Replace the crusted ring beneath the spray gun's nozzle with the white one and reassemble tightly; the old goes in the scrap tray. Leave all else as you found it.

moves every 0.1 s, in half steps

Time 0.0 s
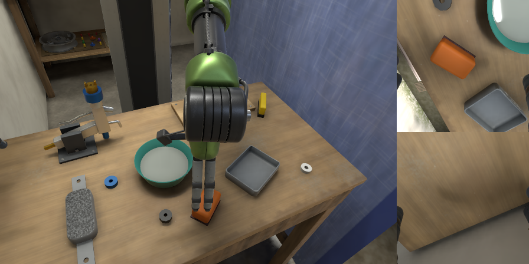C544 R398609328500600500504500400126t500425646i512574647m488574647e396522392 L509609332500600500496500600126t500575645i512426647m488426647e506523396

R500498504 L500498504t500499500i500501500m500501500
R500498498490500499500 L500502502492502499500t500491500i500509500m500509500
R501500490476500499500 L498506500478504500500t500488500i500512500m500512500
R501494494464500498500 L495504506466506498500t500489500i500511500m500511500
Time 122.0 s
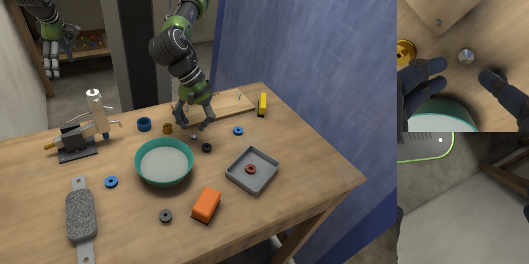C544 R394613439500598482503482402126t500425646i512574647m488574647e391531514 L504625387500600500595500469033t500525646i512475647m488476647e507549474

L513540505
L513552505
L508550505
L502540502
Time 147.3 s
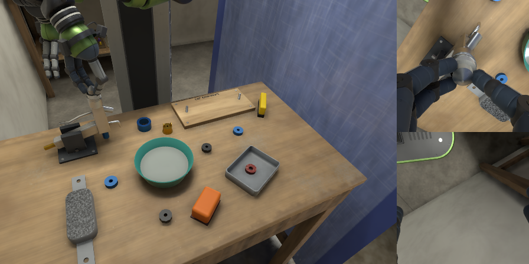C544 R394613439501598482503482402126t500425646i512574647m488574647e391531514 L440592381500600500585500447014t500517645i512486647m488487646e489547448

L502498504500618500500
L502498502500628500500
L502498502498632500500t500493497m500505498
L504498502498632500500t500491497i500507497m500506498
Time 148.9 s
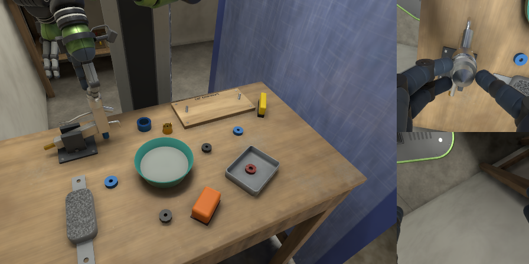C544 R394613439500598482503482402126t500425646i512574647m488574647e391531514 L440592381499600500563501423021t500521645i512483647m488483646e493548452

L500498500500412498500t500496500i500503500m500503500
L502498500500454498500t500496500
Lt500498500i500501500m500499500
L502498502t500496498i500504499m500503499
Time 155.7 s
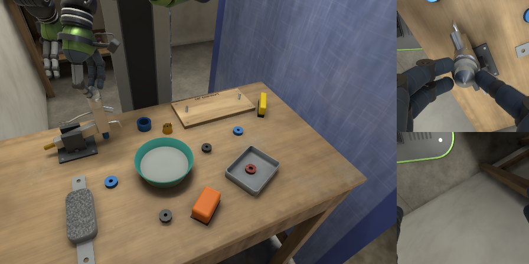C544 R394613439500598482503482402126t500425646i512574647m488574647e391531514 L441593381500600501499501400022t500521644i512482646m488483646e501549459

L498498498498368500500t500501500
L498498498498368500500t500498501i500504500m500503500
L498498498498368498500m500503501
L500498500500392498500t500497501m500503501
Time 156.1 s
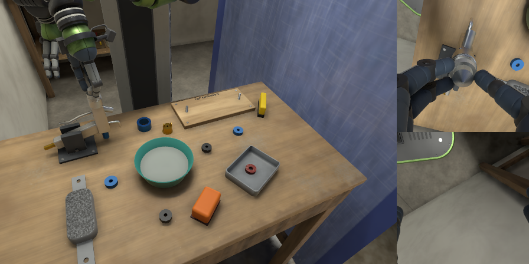C544 R394613439500598482503482402126t500425646i512574647m488574647e391531514 L440593381499600500571500429020t500520645i512484646m488484646e492548451

L500498500500434498500t500496500
Lt500498500i500499500
L502498502t500495498i500503499m500505498
Lt500489495i500508497m500509496
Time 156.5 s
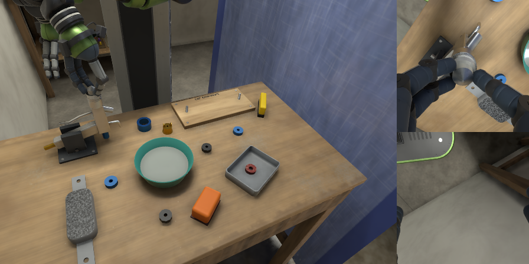C544 R394613439500598482503482402126t500425646i512574647m488574647e391531514 L440593381500600500588500453016t500518645i512485646m488485647e488547447

Lt500484493i500512496m500513495
Lm500513495
L502498502500508500500t500484493i500513495m500514494
L502498502500544500500
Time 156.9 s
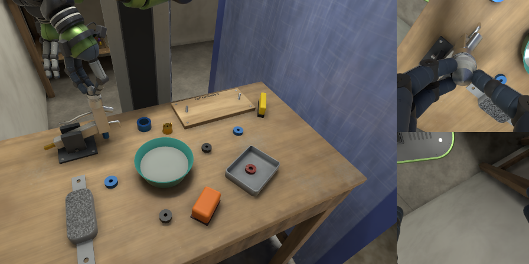C544 R394613439501598482503482402126t500425646i512574647m488574647e391531514 L440593381500600500588500452014t500517644i512486646m488486646e488547447

L502498502500586500500t500485494
L502498504500616500500
L502498504498628500500
L504498504498632500500m500511495
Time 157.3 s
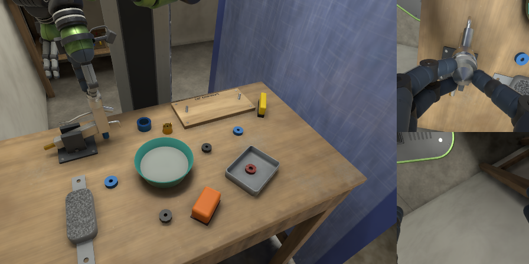C544 R394613439501598482503482402126t500425646i512574647m488574647e391531514 L440593381500600501546501411013t500517644i512486646m488488646e495549454

L504498504498632500500
L504498502498632500500
L506498503496626502500
L508498501496588502500
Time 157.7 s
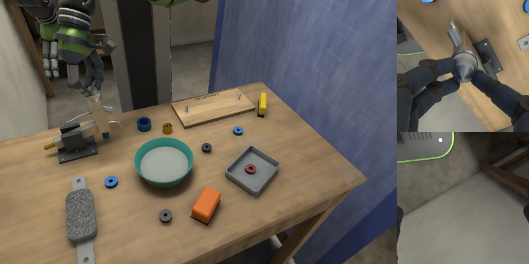C544 R394613439501598482503482402126t500425646i512574647m488574647e391531514 L439593381500600502480502402012t500517644i512485646m488490645e502550460

L510496499496546502500
L508498499t500488495i500513495m500503499
hold
L506498499498502500500m500502499
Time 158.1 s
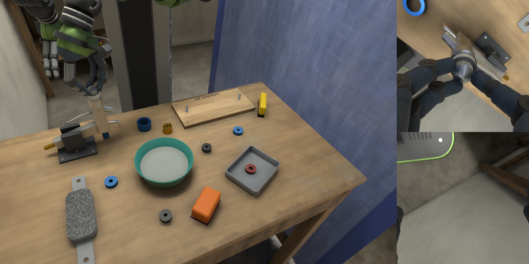C544 R394613439501598482503482402126t500425646i512574647m488574647e391531514 L439592381500600500452500412010t500516644i512484646m488493644e504550461

Lm500502499
Lt500491497i500510497
Lt500497499i500503499m500501500
L508500499500500500500t500501500i500499500m500499500
Lt500502500i500498500m500498500
L508500499500496500500t500503500i500497500m500496500
L508500499500464498500t500504500i500496500m500495500
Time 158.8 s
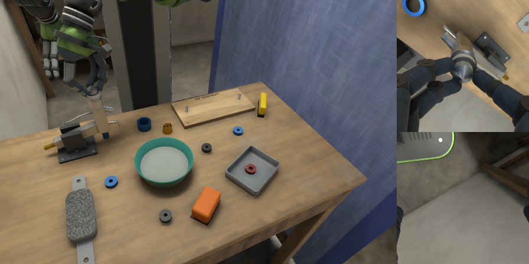C544 R394613439501598482503482402126t500425646i512574647m488574647e391531514 L440592381500600500452500412015t500519645i512482647m488491644e504550461

L506500499500426498500t500498501i500504500m500495503
L504500498500398500500t500497501m500494503
L502498498498392500500t500500501
L500500500498422500500t500492496i500506497m500505498
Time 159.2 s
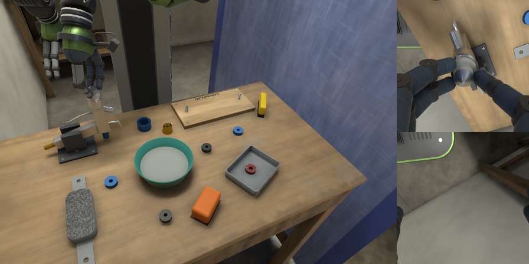C544 R394613439500598482503482402126t500425646i512574647m488574647e391531514 L441593381500600501501501400017t500520646i512485647m488485647e501549459

L498498500498458500500t500483492i500511494m500514494
Lt500479491i500515494m500518493
L500498500500504500500t500482493i500514495
L498498500500540500500t500480491i500516493m500519492
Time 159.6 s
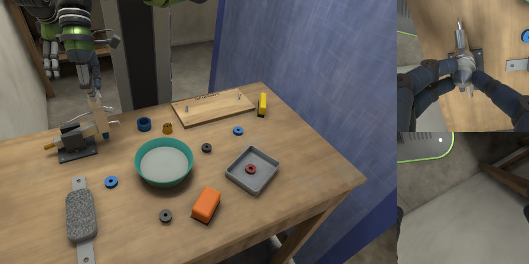C544 R394613439500598482504482402126t500425646i512574647m488574647e391531514 L441593381500600500519500402014t500517644i512486646m488486646e499549457

L498498502500576500500t500481492i500515494
L500498502498602500500t500484494i500513495m500516494
L500498500498606502500t500487495i500511496m500513495
L500498500496578502500t500486495
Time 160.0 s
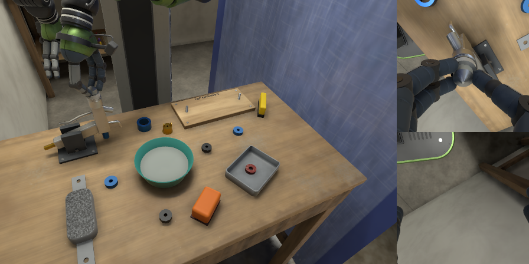C544 R394613439500598482503482402126t500425646i512574647m488574647e391531514 L440593381500600501468501405014t500517645i512486646m488487647e503550460

Li500511496
Lt500487495i500511496
Lt500490496i500509496m500509496
L504498498
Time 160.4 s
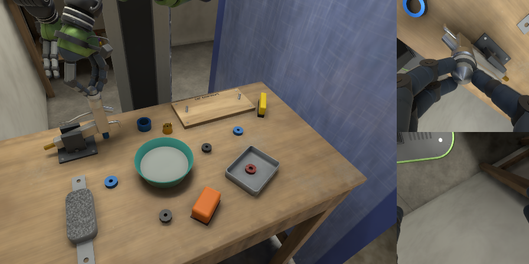C544 R394613439501598482503482402126t500425646i512574647m488574647e391531514 L440593381500600500452500412014t500517644i512485647m488488647e504550461

hold
L504498500500502500500t500494498i500505498m500505498
L504498500500494500500t500501500i500499499m500497499
L504498500500456500500t500506501i500494500m500491500
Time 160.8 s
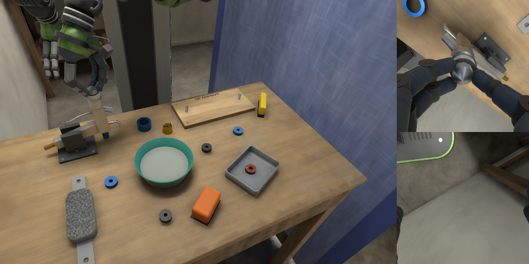C544 R394613439501598482503482402126t500425646i512574647m488574647e391531514 L440593381500600500455500411016t500518645i512484646m488486646e504550461

L504500500500412498500t500506501i500493500m500490500
L502500502500380498500t500506501
L500498500498368500500t500497500i500504500m500504500
L498498498498364500500i500504500m500504500
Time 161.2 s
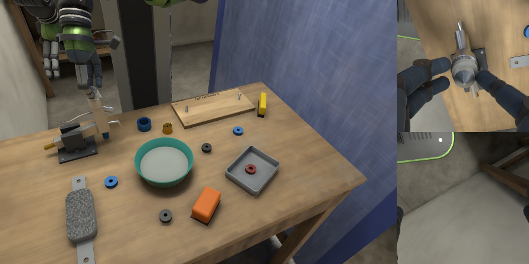C544 R394613439500598482503482402126t500425646i512574647m488574647e391531514 L441593381500600501512501401027t500523646i512479646m488479646e500549458

L498498498498370500500t500495500i500504500m500505500
L498498498498406498500t500495500i500504500m500504500
L500498500t500494498i500504499m500504499
Lt500485493i500511496m500511496
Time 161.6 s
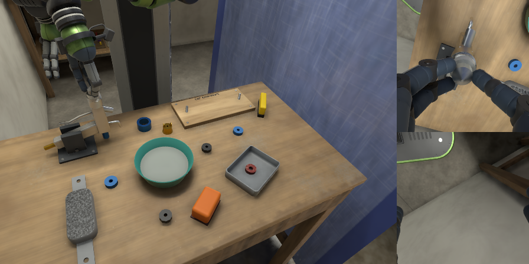C544 R394613439501598482503482402126t500425646i512574647m488574647e391531514 L440592380500600500566500425016t500518646i512484646m488485646e492548451

L502500504500506500500t500483492i500512495m500512495
L502498504500546500500t500486494i500511496m500510496
L502498504500590500500t500485493i500512495m500511495
L502498504500622500500i500513495
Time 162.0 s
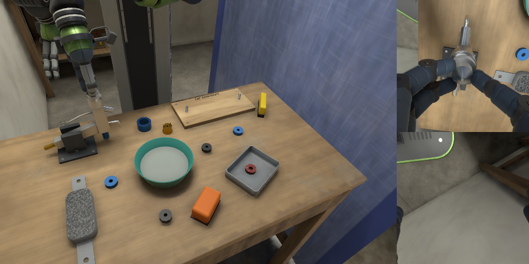C544 R394613439501598482503482402126t500425646i512574647m488574647e391531514 L440593380499600500541501409013t500516644i512484646m488488645e495549453

L506498505500628500500t500482492i500515494m500512495
L508498505498592500500i500517493m500510496
L508498505496550500500m500505498
hold
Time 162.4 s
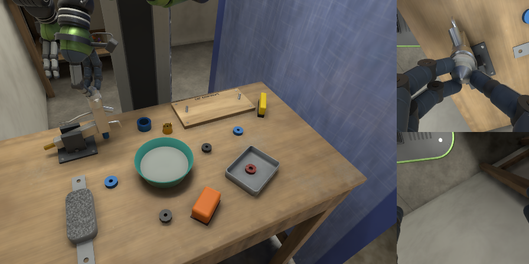C544 R394613439501598482503482402126t500425646i512574647m488574647e391531514 L440593380500600500493500400010t500515644i512483646m488492643e501549459

Lm500503499
hold
Lt500488495i500513495m500502499
Lt500496499i500505499m500501500
L508498503500502500500t500501500i500499500m500499500
Lt500502500i500498500m500498500
L508494503t500499500i500499500m500500499
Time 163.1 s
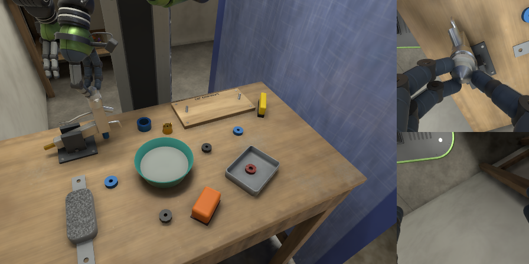C544 R394613439501598482503482402126t500425646i512574647m488574647e391531514 L440593381500600500492500400013t500517644i512483647m488492644e501549459

L508476503t500500499i500499500m500498500
L512454503500500500500t500506500i500494500m500491501
L535438510500490500500t500514500i500489500m500481501
L562438519500478500500t500511501m500482502
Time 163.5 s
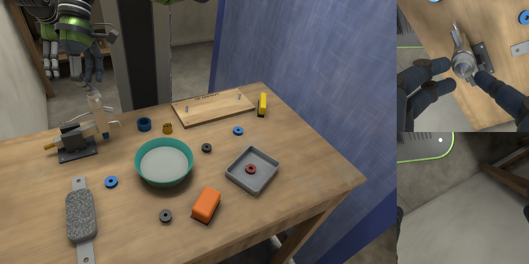C544 R394613439501598482503482402126t500425646i512574647m488574647e391531514 L441588381500600500492500400021t500521644i512479647m488486644e501549459

L593452528500470500500t500506501m500489502
L613470535500466500500
L623490538500464500500
L623508538500464500500m500499500
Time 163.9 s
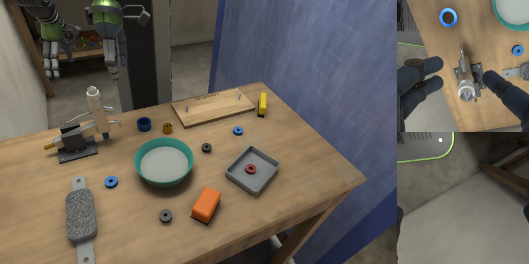C544 R394613439501598482503482402126t500425646i512574647m488574647e391531514 L460580386499600500513500401041t500530645i512471647m488472647e509549468

L613538534500464498500
L599564529500462498500
L580590523500462498500
L562608519500464498500
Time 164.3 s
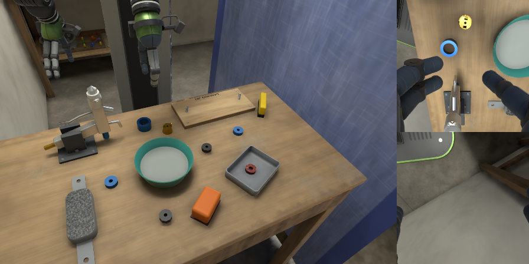C544 R394613439500598482503482402126t500425646i512574647m488574647e391531514 L476587391499600500532501405042t500530645i512471647m488471646e515547481

L543620513498464498500
L529624509498464498500
L519620506498466500500
L514612504500468500500
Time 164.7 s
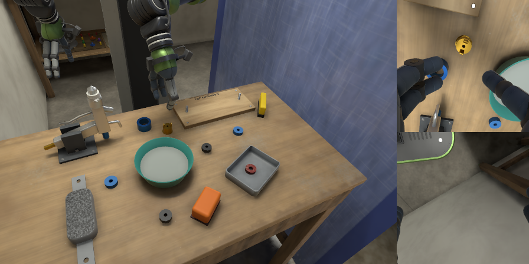C544 R394613439500598482503482402126t500425646i512574647m488574647e391531514 L484611394500600500554500416042t500530645i512471647m488471646e516546483

L506590503500474500500
L502568500500482500500
L500538502500490500500
L500518500
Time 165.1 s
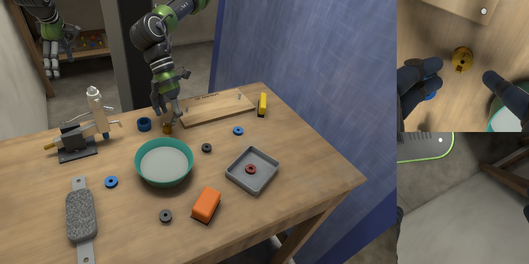C544 R394613439500598482503482402126t500425646i512574647m488574647e391531514 L485624394500600500565500424042t500530645i512471647m488471646e514547480

L500504500
hold
hold
L502520500
L502538498
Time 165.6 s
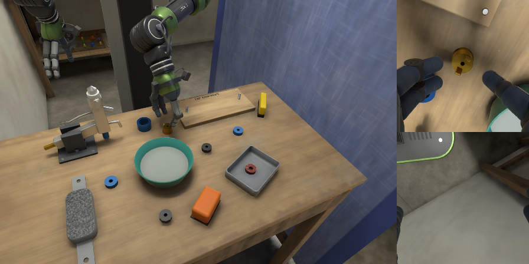C544 R394613439500598482503482402126t500425646i512574647m488574647e391531514 L485625394500600500565500424042t500530645i512471647m488471646e514547480

L502548498
L500544498
L500536500
L500526500
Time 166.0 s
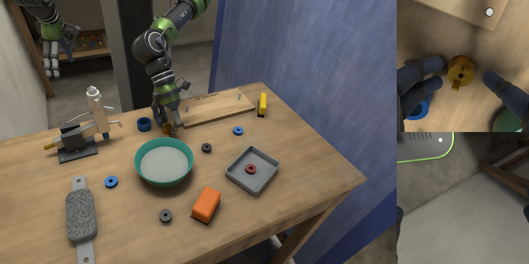C544 R394613439500598482503482402126t500425646i512574647m488574647e391531514 L485633393500600500565500424042t500530645i512471647m488471646e513548478

L500516500
hold
hold
Lt500496500i500504500m500504500
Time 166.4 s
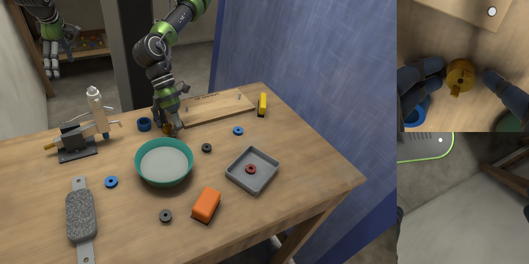C544 R394613439500598482503482402126t500425646i512574647m488574647e391531514 L485635393500600500565500424042t500530645i512471647m488471646e512548477

Lt500495500i500505500m500505500
Li500505500
Lt500495500i500505500m500505500
Lt500496500i500505500m500505500
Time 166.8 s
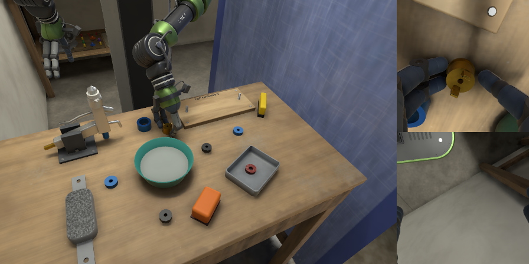C544 R394613439500598482503482402126t500425646i512574647m488574647e391531514 L485635393500600500565500424031t500524645i512476647m488476646e512548477

Lt500496500i500505500m500505500
Lt500496500i500505500m500505500
Lt500496500i500505500m500505500
Lt500501500i500502500m500501500
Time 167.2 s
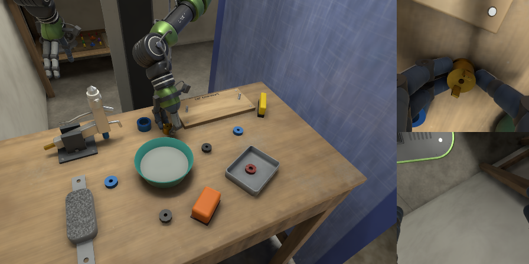C544 R394613439500598482503482402126t500425646i512574647m488574647e391531514 L485635393500600500565500424023t500521645i512481647m488481647e512548477

Lt500495498i500504499m500503499
Lt500489496i500507497m500507497
Lt500484494i500511496m500511496
Lt500486495
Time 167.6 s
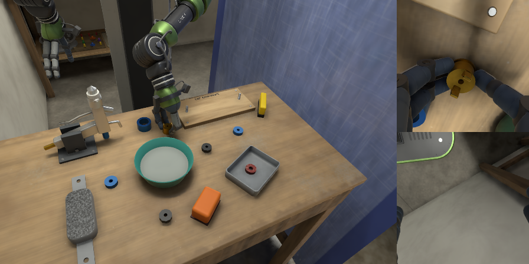C544 R394613439500598482503482402126t500425646i512574647m488574647e391531514 L485635393500600500565500424019t500519645i512482646m488482646e512548477

Li500511496m500511496
L500500500500498500500
hold
L500500500500500500500
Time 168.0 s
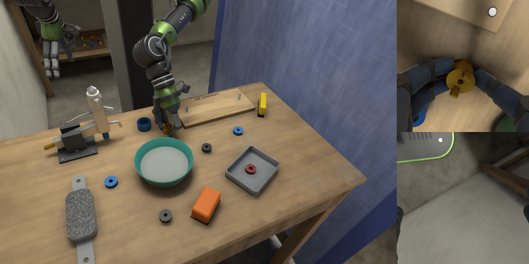C544 R394613439500598482503482402126t500425646i512574647m488574647e391531514 L485635393500600500566500424019t500518644i512483646m488482646e512548477

hold
hold
L500476502
L500448502
L500414500500498500500
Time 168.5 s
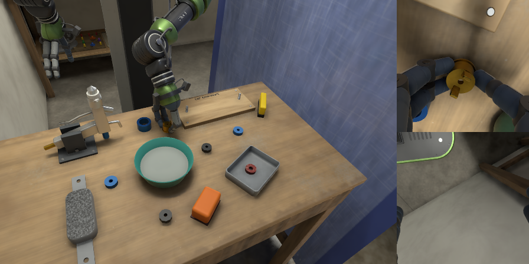C544 R394613439500598482503482402126t500425646i512574647m488574647e391531514 L485633393500600500565500424019t500518644i512483646m488482646e513548478

L498392500500496500500
L496378500500494500500
L490370499500494500500
L486368496500492500500
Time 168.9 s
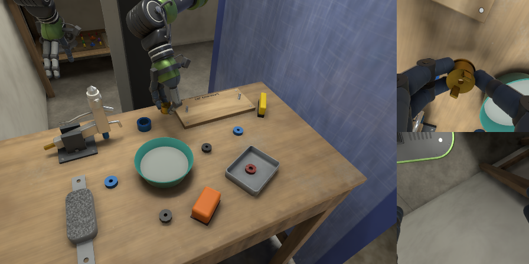C544 R394613439500598482503482402126t500425646i512574647m488574647e391531514 L484612393500600500567500426019t500518644i512483646m488482646e515547481

L481368494500492498500
L473370491
L463372488500494500500
L447380486502492500500
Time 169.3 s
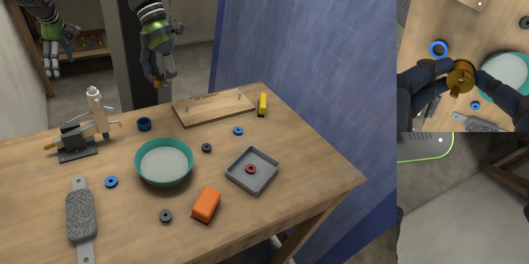C544 R394613439500598482503482402126t500425646i512574647m488574647e391531514 L480589392500600499570499429019t500518644i512483646m488482646e513548476

L430392480502492500500
L408420474502492500500
L391448468
L379480465500494500500
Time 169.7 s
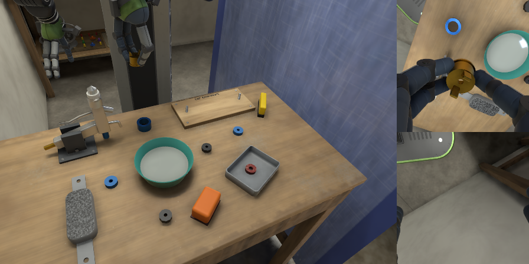C544 R394613439500598482503482402126t500425646i512574647m488574647e391531514 L466574388500600500574500432019t500518644i512483646m488482646e504550461

L377502464500494500500
L387528470500492500500
L404546473
L435554483500494502500
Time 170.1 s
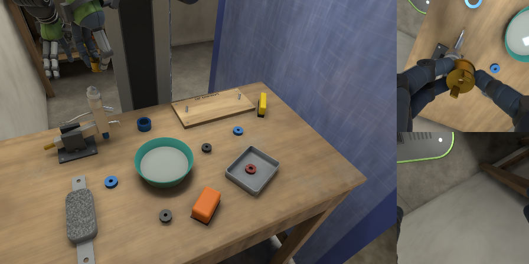C544 R394613439500598482503482402126t500425646i512574647m488574647e391531514 L445577382501600500576499435019t500518644i512483646m488482646e491548450

L465552490500496502500
L488534497
L498516500
L502504502
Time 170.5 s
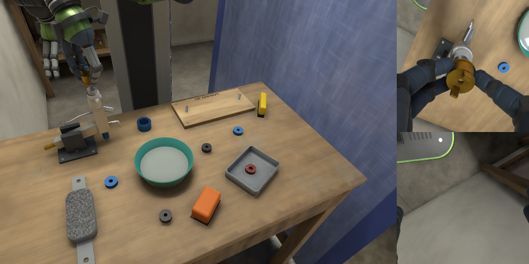C544 R394613439500598482503482402126t500425646i512574647m488574647e391531514 L441584380500600500577500437019t500518644i512483646m488482646e489547448

hold
hold
L500510500
L500520500
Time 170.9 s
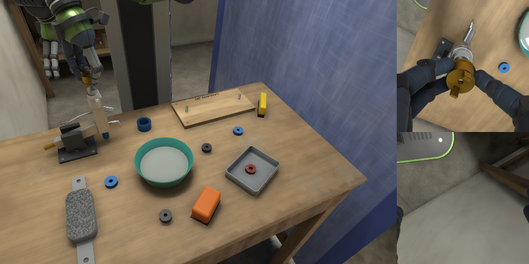C544 R394613439500598482503482402126t500425646i512574647m488574647e391531514 L441584380500600500577500437019t500518644i512483646m488482646e489547448

L502528502
L502530502
L502526502
L502520500
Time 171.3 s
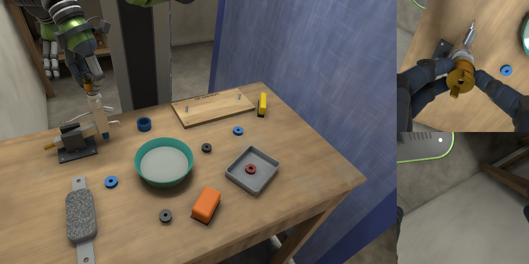C544 R394613439500598482503482402126t500425646i512574647m488574647e391531514 L441589380500600500577500437019t500518644i512483646m488482646e490548449

L502516502
L502514500
L502510502
hold
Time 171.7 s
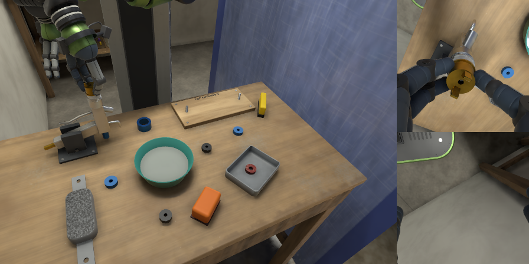C544 R394613439500598482503482402126t500425646i512574647m488574647e391531514 L441592380500600500577500437019t500518645i512483646m488482646e490548449

hold
Lt500490497i500509497m500509497
Lt500497499i500503499m500503499
Lt500501500i500499500m500499500
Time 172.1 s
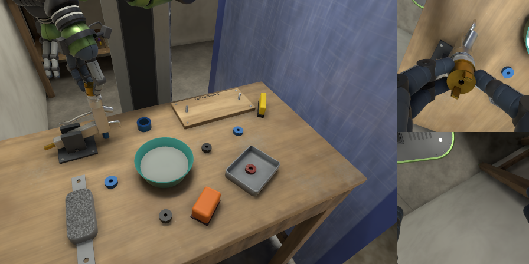C544 R394613439500598482503482402126t500425646i512574647m488574647e391531514 L441592380500600500577500437020t500519645i512483646m488482646e490548449

L502500500
L502480500t500501500i500498500m500498500
L506456505t500502500i500497500m500497500
L526450517500496500500t500508500i500491500m500492500
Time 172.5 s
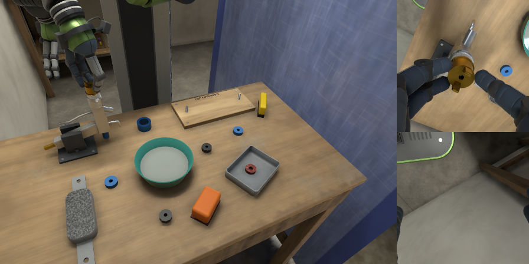C544 R394613439500598482503482402126t500425646i512574647m488574647e391531514 L441589380500600500577500436024t500521645i512480646m488479646e490548449

L553462534500494500500t500516500i500484500m500485500
L579498551500492500500
L592532560500490500500
L592566560500488500500
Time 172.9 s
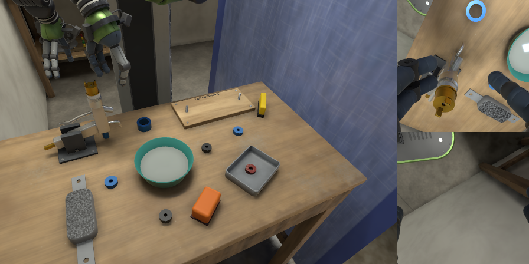C544 R394613439501598482503482402126t500425646i512574647m488574647e391531514 L454588389500600500581500441054t500536645i512465646m488465646e499549457

L581590551500488500500
L562608539500488500500
L545620529500490500500
L528622519500490500500
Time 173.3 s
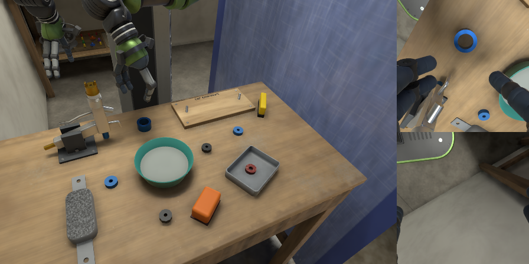C544 R394613439500598482503482402126t500425646i512574647m488574647e391531514 L465607396500600500584500446055t500537645i512464646m488465646e509549467

L517616512500490500500
L509594507500492500500
L506570505500494500500
L504540502
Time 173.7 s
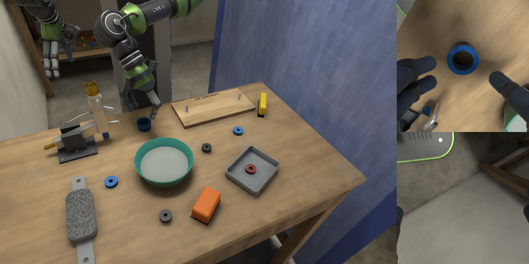C544 R394613439500598482503482402126t500425646i512574647m488574647e391531514 L466623397500600500587500450055t500537645i512464646m488465646e509549467

L502518500
L500504500
hold
hold
L500520500
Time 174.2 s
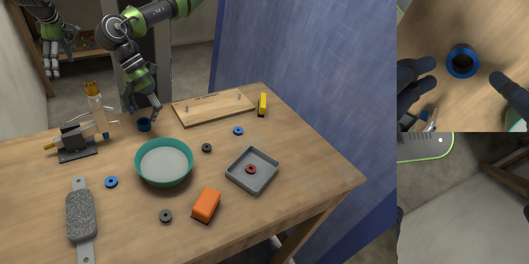C544 R394613439500598482503482402126t500425646i512574647m488574647e391531514 L466625397500600500587500451055t500537645i512464646m488465646e509549467

L502538498
L502548498
L502544498
L502536500
